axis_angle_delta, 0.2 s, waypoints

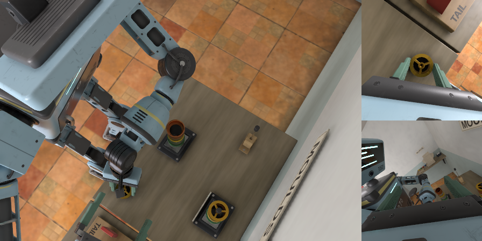R 392 -283 441, 8 99 -7, 90 -10 -44, 110. L 286 -212 21, 5 -36 -93, -98 -18 1, 57. Camera 539 -296 1268, -13 29 -95, 92 39 -1

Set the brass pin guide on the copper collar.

right position: 0.0 0.1 0.0; rotation: -0.72 0.38 -0.58 0.2
left position: 0.0 0.0 2.0; rotation: 0.78 0.60 -0.18 0.5; gripper: 4.8
